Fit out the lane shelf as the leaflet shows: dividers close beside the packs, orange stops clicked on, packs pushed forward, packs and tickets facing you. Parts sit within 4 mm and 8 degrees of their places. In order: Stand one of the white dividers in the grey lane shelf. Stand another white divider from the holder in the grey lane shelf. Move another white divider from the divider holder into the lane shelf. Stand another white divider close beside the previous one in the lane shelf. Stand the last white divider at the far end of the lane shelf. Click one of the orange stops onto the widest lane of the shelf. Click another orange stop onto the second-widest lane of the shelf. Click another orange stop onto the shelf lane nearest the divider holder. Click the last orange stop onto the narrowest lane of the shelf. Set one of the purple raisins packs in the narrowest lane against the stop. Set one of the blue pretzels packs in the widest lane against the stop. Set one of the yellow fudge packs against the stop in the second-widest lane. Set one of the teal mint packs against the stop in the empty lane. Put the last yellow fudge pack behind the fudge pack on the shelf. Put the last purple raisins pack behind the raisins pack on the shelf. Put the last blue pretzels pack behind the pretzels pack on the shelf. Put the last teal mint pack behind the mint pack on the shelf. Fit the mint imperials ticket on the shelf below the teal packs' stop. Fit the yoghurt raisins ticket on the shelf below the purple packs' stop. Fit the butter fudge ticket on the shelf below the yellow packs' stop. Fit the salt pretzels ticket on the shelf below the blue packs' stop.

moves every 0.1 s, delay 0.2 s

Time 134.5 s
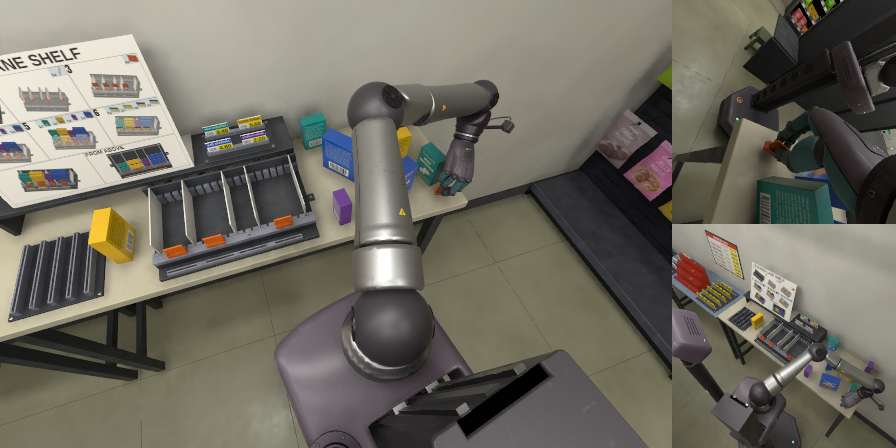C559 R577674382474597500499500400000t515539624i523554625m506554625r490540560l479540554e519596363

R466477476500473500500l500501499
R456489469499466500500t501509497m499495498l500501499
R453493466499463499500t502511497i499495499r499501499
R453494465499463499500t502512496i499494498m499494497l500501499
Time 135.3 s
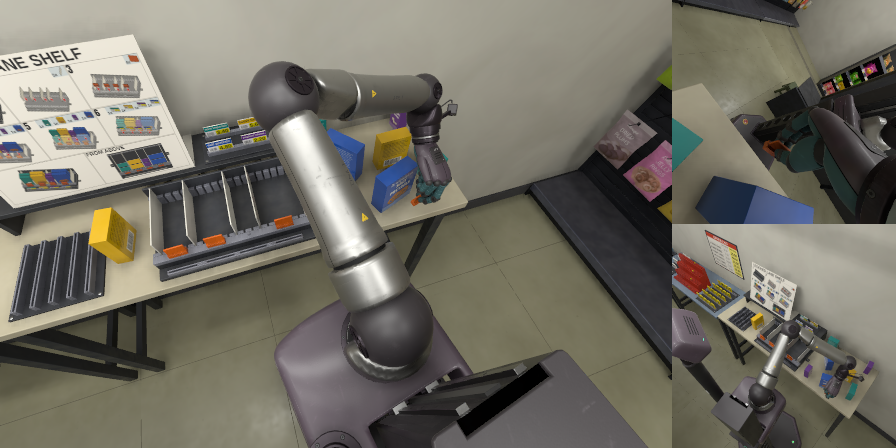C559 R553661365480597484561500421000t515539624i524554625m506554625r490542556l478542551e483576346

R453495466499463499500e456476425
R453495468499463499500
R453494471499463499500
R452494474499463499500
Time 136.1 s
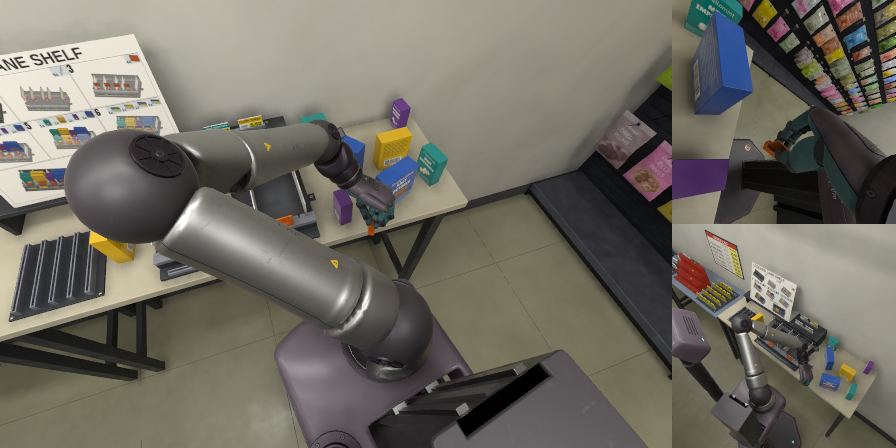C559 R521657345503597474600497498000t515539624i524554625m506554625r490543556l478542551e458559294

R451495489500463500500m500496498
R451494493500463500500
R451494496500463500500t501508497
R451494499500463500500
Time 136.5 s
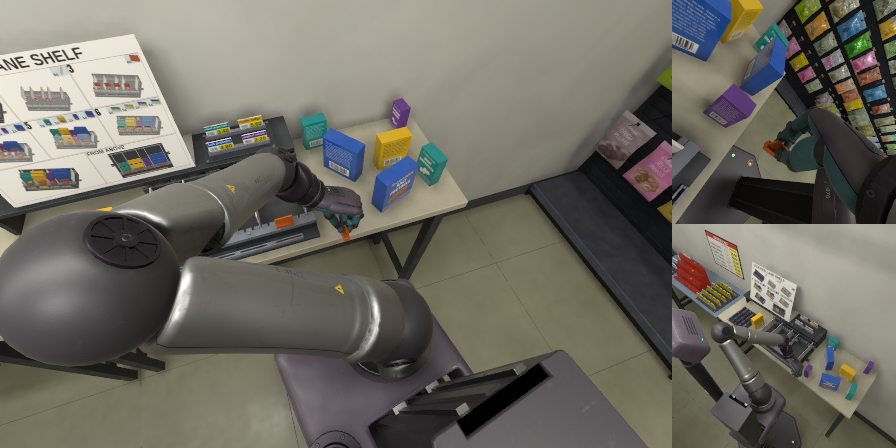C559 R504655341514597478591496542000t515539625i524553626m506554625r490543556l478542551e462554270

R450495502501463500500
R450495503501463500500
R450495504501463500500
R450494505501463500500
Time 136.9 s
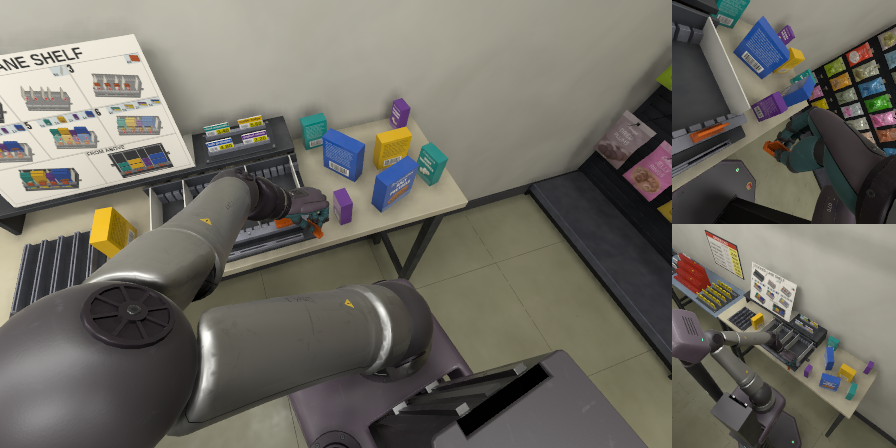C559 R487653341523597487564496577000t515539624i524553626m506554625r490543556l478542551e470551256

R450494505501463500500
R451494505501463500500
R452494505500463501500t501510497i499496498
R452494505500463501500t501511497m499495498
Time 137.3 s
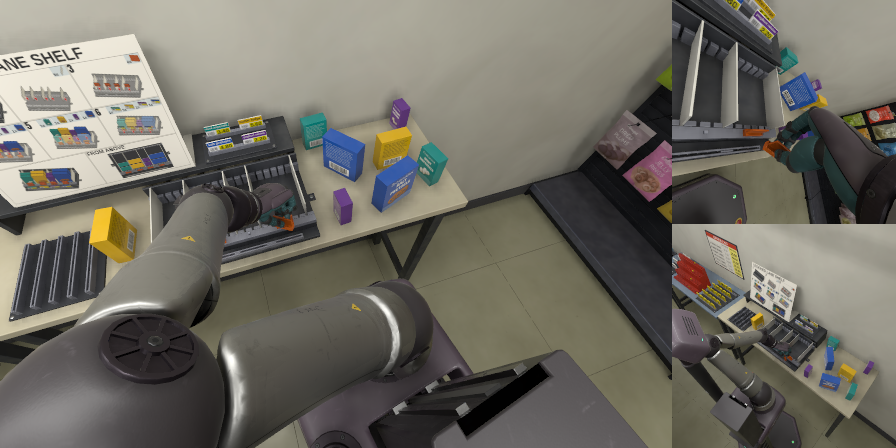C559 R469651343527596499524495597000t515539624i524553626m506554625r490543556l478542551e475549251

R453497505501464501500t501512496i499495498
R463511504501472501500m500494497
R476527502501481501500
R489534501500490501500
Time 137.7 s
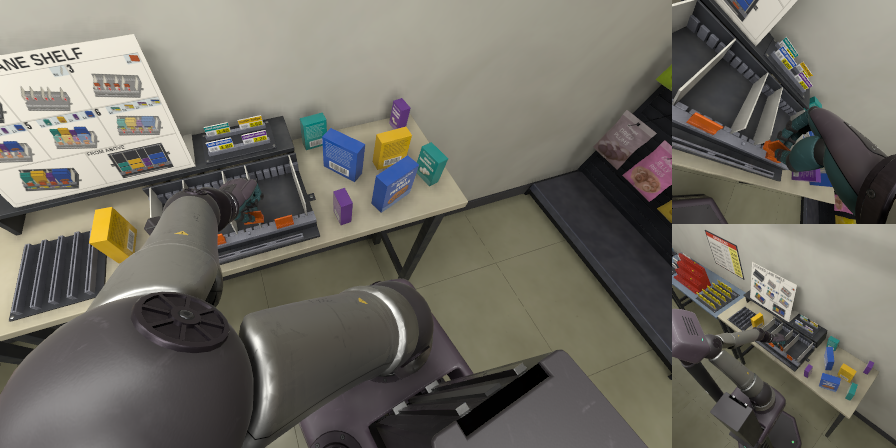C559 R452650345525596510480494598000t515540624i524554625m506554625r490543556l478542551e480545252

R497530501
R501519501
hold
Rt501507498i499496499m499495498
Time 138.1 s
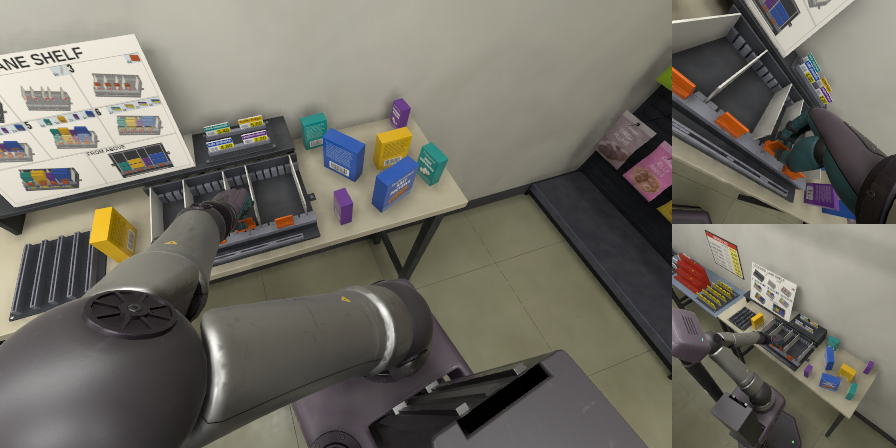C559 R448660346523596514468494595000t515540624i524554625m507554625r490543556l478542551e472550254

hold
hold
Ri499496498m499496498
hold
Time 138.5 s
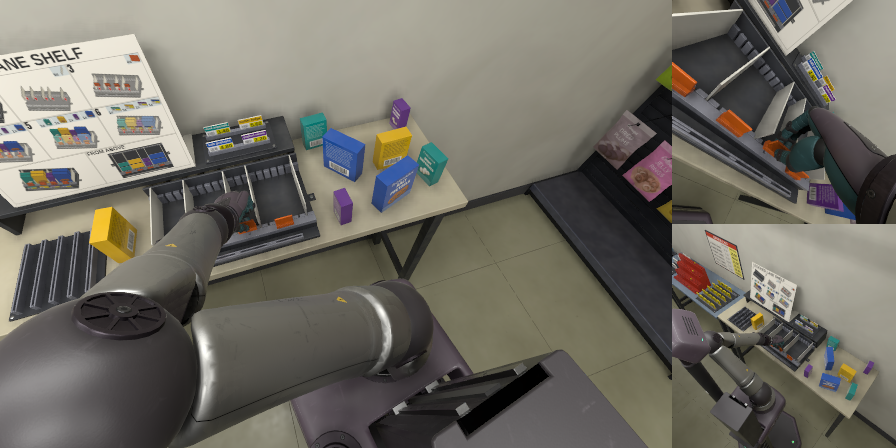C559 R448662346522596514468494595000t515539624i524554626m506554625r490543556l478542551e470551254

R502499500
hold
hold
hold
